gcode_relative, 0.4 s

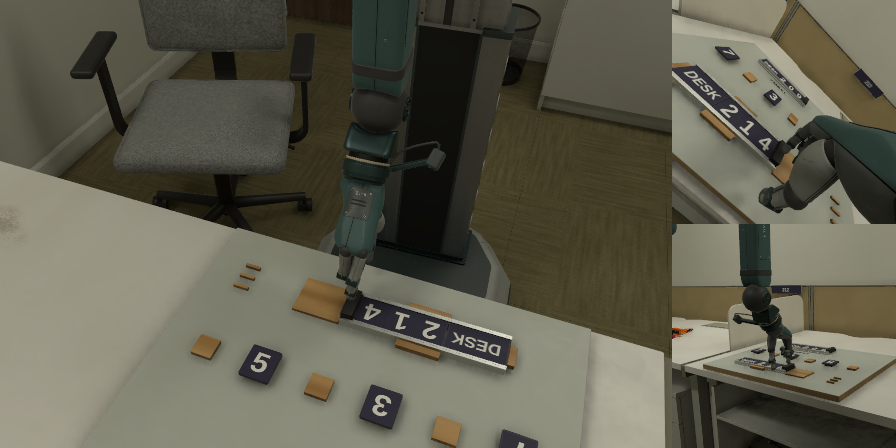R 537 1 58, 0 0 -100, 100 -3 0, 38, tips 15 10 124, 15 83 125, 7 44 74. Camera 1059 136 689, -68 -22 -70, -31 95 0

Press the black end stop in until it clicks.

G91 G1 X0.1 Y-0.1 Z-12.3 A0.0 B0.0 C0.0 S38.0
